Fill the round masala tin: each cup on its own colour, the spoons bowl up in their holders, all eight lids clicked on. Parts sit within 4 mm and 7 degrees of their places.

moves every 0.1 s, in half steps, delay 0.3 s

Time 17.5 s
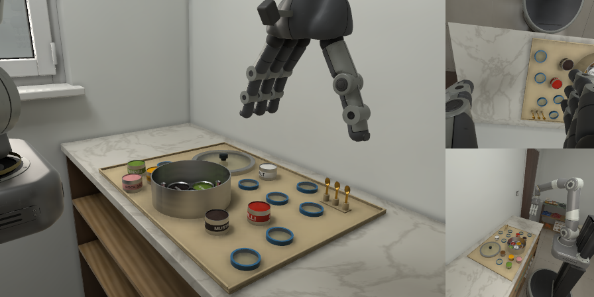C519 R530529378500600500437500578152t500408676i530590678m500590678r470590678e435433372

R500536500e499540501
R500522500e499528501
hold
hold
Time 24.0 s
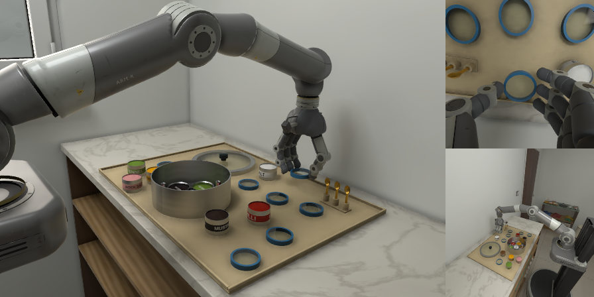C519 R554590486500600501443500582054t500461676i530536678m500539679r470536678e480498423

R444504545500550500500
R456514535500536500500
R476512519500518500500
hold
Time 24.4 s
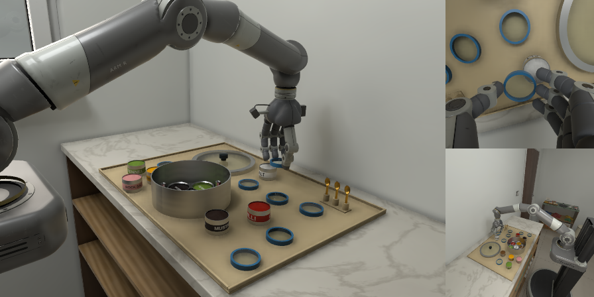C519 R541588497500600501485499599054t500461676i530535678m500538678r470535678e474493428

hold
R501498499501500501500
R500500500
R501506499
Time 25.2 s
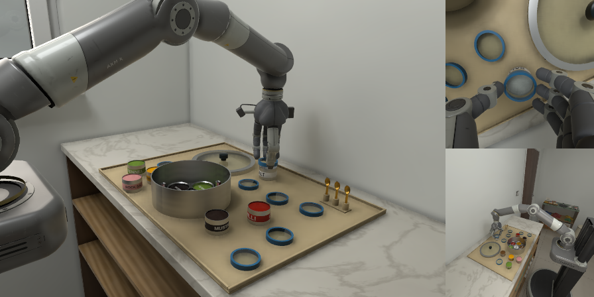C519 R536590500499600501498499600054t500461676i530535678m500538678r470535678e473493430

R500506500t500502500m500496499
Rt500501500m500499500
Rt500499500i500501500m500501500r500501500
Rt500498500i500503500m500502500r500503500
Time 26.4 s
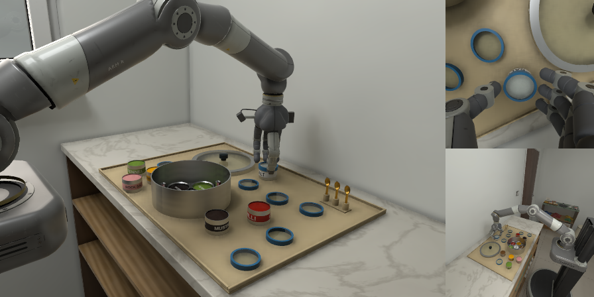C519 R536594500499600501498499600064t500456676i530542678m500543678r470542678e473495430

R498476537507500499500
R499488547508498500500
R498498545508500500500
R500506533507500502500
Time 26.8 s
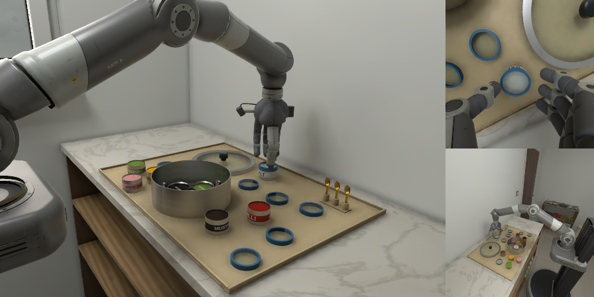C519 R537589503500600503498497600064t500455676i530542678m500543678r470542678e473494430

R500508518
R500514506501500499500
R499516501501500499500
R500518500
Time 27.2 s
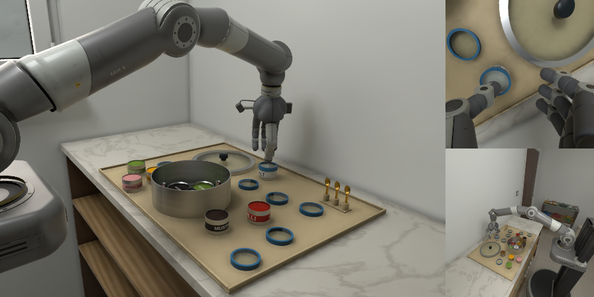C519 R536589512499600508498492600064t500455676i530542678m500543678r470542678e473500434

R500524500
R500524500
hold
hold
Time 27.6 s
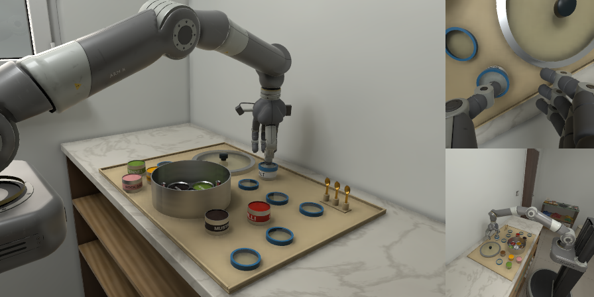C519 R536591512500600508498492600064t500456675i530542678m500543678r470542678e473500434

R501502501t500498501i500501500r500501500
R500486497
R500484473500500500500t500497501
R501492448494500500500t500499500
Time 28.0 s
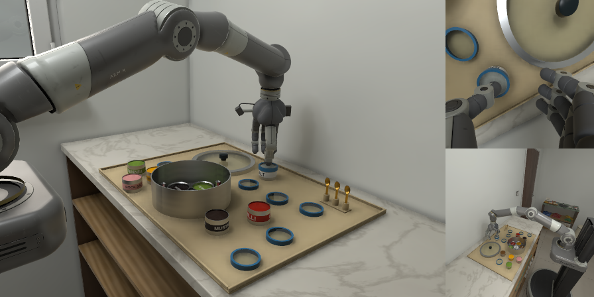C519 R536591512500600507498493600063t500456675i530542678m500543678r470542678e473501435

R501506445490500501500t500501500
R501514456490500501500t500501500
R500512476
R500502492
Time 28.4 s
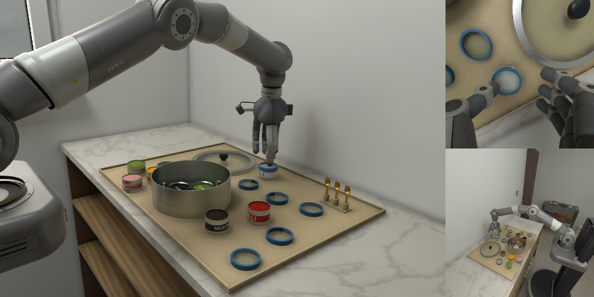C519 R536590503500600503498497600065t500454676i530543678m500543678r470543678e473494430

hold
R500500500
R500502500
R500510500
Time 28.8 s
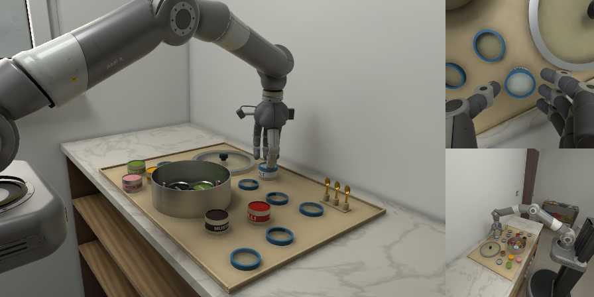C519 R536591500500600501498499600065t500455676i530543678m500543678r470543678e473493429

R500520500499500499500
R500520500
R500514500t500504500i500496500m500496500r500496500
Rt500505500i500495500m500495500r500495500
R500504500t500505500m500495500
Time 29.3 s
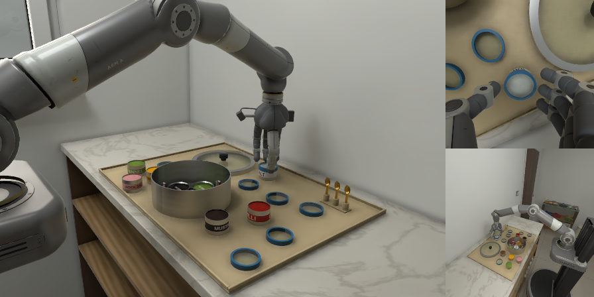C519 R536594500500600500498500600065t500455676i530543678m500543678r470543678e473494430

Rt500505500i500496500m500499500r500495500
Rt500502499i500500501m500499499r500499500
Rt500504499i500499500m500498499
Rt500503499
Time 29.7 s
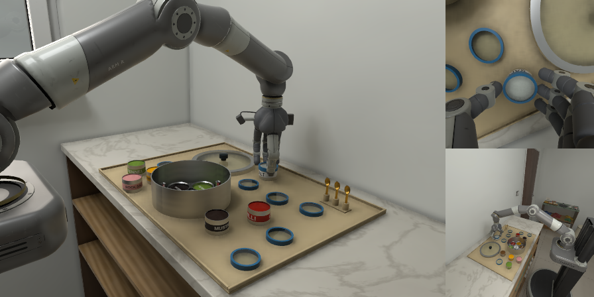C519 R536595500500600500498500600058t500458676i530539678m500539678r470539678e473495430

R500494500t500505500i500498500m500495500r500498500
R497470500500504500500i500498500
R492442494500510500500
R467418479500528500500t500504499i500498500m500493499r500498500
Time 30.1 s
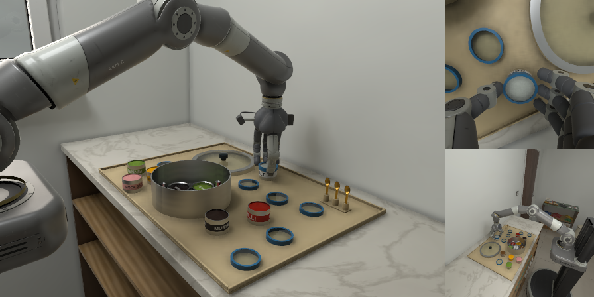C519 R536596500500600500498500600056t500460676i530537678m500539678r470537678e473495430

R442412463500546500500t500505499
R425430449500558500500
R416458443499566501500
R412478442500570503500
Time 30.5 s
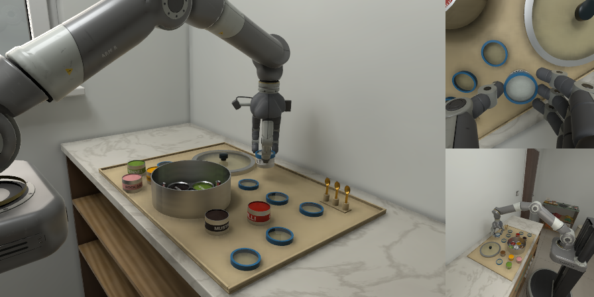C519 R532582497501600501514499599055t500461676i530535678m500540678r470535678e469486428

R412488442500570503500
R411494440499570501500
R411498440499570501500
R405500437499570501500
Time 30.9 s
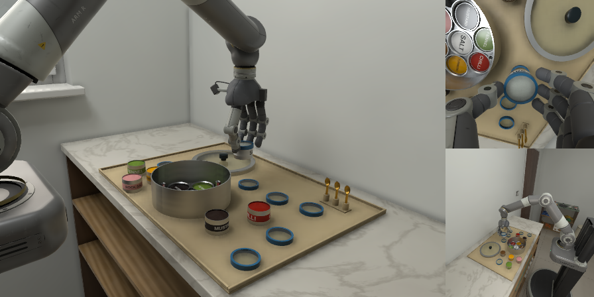C519 R511573483501600501566498575055t500462676i530535678m500540678r470534678e450461416

R403500434499566501500t500504499
R414504443499552501500
R433510456499538501500
R464508476497520503500
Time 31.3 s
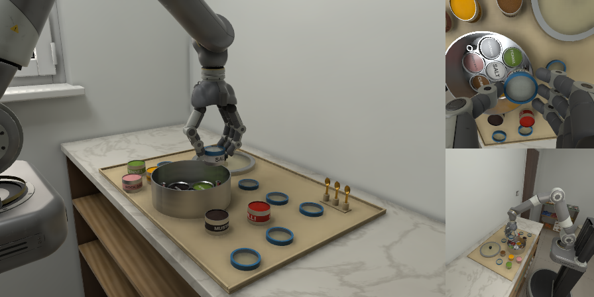C519 R493573470501600501593498537055t500462676i530534678m500540678r470534678e438452409

hold
R501500501
hold
hold
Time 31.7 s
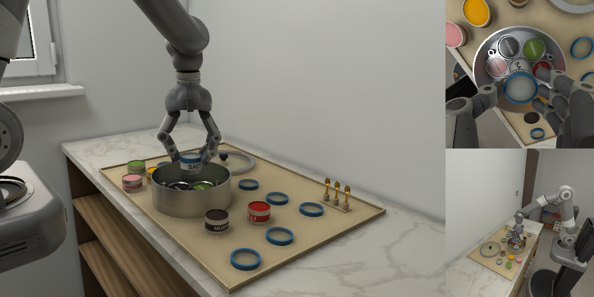C519 R480574462501600500599499513055t500462676i530534678m500540678r470534678e428446402

Ri500499500
hold
hold
R500508500
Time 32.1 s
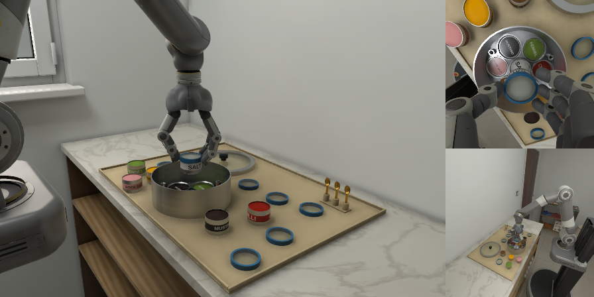C519 R481575462501600499599500514055t500462676i530534678m500540678r470534678e428447402

R500524500
R500536500501500501500
R500544500
R500546497
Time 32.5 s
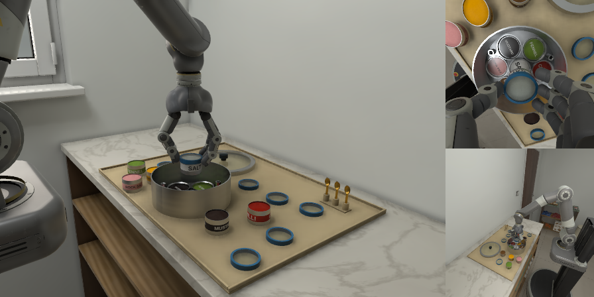C519 R481576462501600499599500514055t500462676i530534678m500540678r470534678e429447403

R499544499
R500536500m500494499
R500530500
R500524500
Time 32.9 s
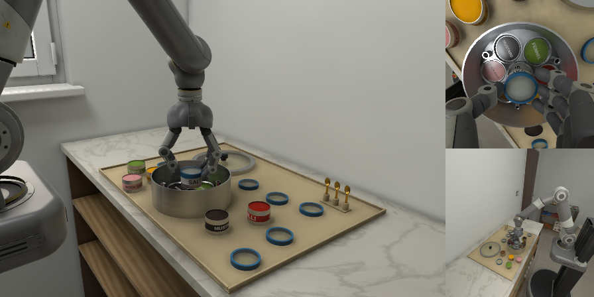C519 R481586462500600500599500514055t500462676i530534678m500540678r470534678e433449407

R500520500
R499514499
R500508500t500503500
R500504500t500501500m500497500
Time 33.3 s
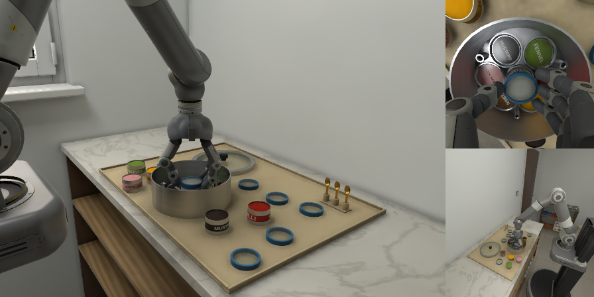C519 R481593462500600500599500514055t500462676i530534678m500540678r470534678e436452411

Rt500499500m500501500
Rt500499500i500502500m500502500r500502500
Rt500497500i500504500m500503500r500504500
Rt500496500i500505500m500504500r500505500
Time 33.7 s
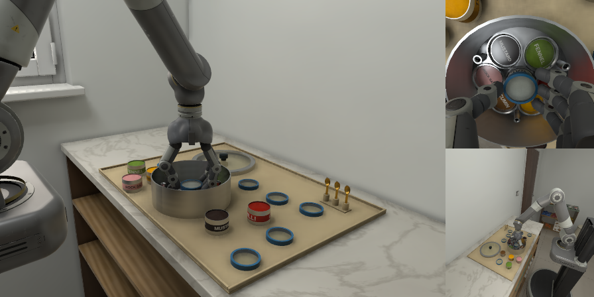C519 R481594462500600500599500514056t500461676i530534678m500540679r470534678e436453412

Rt500496500i500507500r500506500
Rm500500499
Rm500499500
hold
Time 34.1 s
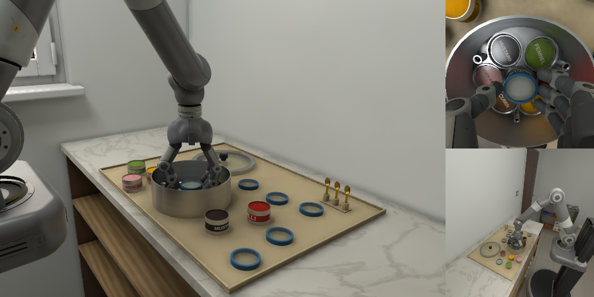C519 R481594462500600500599500514063t500457676i530539678m500544678r470539678e436453412

Rm500499500
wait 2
R500474500
R500446500
R499430499
R500434500
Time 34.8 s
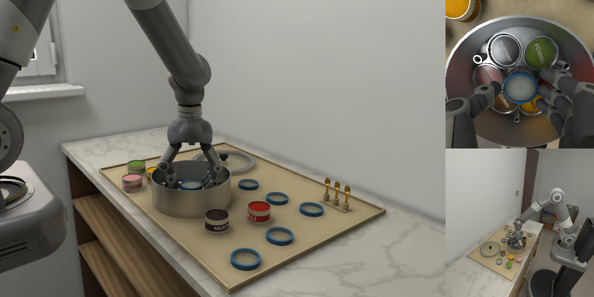C519 R480594462500600500599500514063t500456676i530542678m500542678r470541678e435452410

R501460501
R500488500
hold
hold
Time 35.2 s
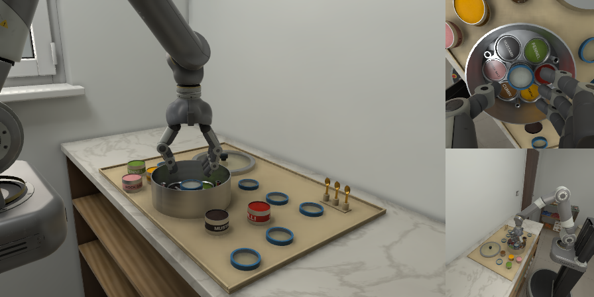C519 R481580462500600501599500514063t500456676i530542678m500542678r470541678e430448404

Rr500501500
Rt500492502i500507502m500507502r500513502
Rt500477505i500523504m500522504r500535502
Rt500462502i500532502m500532502r500558493
Rt500460498i500539498m500539498r500558485
